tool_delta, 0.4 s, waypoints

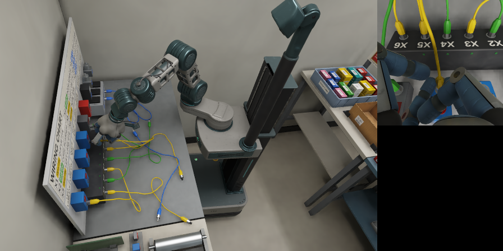R -280 911 635, -43 90 -8, -50 -31 -81, 32, tips 0 -31 128, -24 0 98, 0 20 154, -21 0 155. Base. Camera 1916, 7 77 63, 100 -10 0

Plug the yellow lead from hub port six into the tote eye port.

R497504503500500500485t500500500i500500500m500490495r511500494 B500500500
